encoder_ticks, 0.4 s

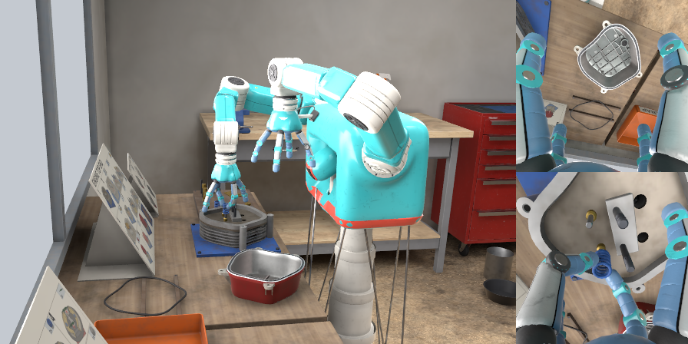R joints 102 30 -91 97 103 -73 -37, 406 -21 943, -1 1 -100, -52 86 2, 14, tips 0 -14 123, 75 0 121, 0 14 122, -76 0 122. L joints 115 81 -76 129 -53 93 -132, 299 240 1140, -1 1 -100, -90 43 1, 126, tips 0 73 123, 73 0 123, 0 -73 123, -73 0 123. Torso joints 429. Base. Camera 600 1528 1469, -18 -95 -26, -98 17 3
3209,2392,1014,3155,3217,1222,1629,14,0,-14,123,75,0,121,0,14,122,-76,0,122,3361,2969,1179,3511,1445,3111,544,126,0,73,123,73,0,123,0,-73,123,-73,0,123,429,0,0,2048

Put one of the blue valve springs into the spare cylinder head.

3199,2386,1007,3155,3205,1231,1634,1,0,-5,118,75,0,122,0,0,115,-75,0,122,3361,2968,1179,3511,1445,3111,544,126,0,73,123,73,0,123,0,-73,123,-73,0,123,429,0,0,2048
